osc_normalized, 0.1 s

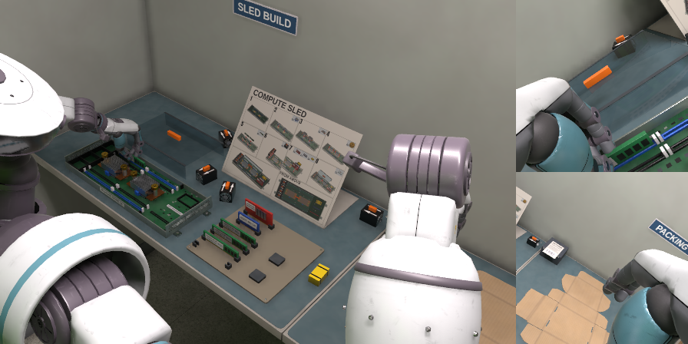R 426 -547 530, 0 0 -100, 100 0 0, 119, tips 21 -14 152, 30 130 154, 6 130 155. L 670 558 38, 13 0 -99, -99 0 -13, 0, tips 21 -48 153, 34 -68 154, 10 -68 154. Base. Camera -206 -756 1133, 60 52 -60, 67 -75 2

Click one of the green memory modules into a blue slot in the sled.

[0.000, 0.000, 0.000, 0.000, 0.000, 0.000, -1.00, 0.000, 0.000, 0.000, 0.000, 0.000, 0.000, 0.000, 0.000, 0.000, 0.000, 0.001, -0.014, 0.000, 0.000, 0.000, 0.99, 0.000, 0.000, 0.000, 0.000, 0.000, 0.000, 0.000, 0.000, 0.000, 0.000, 0.000, 0.000]
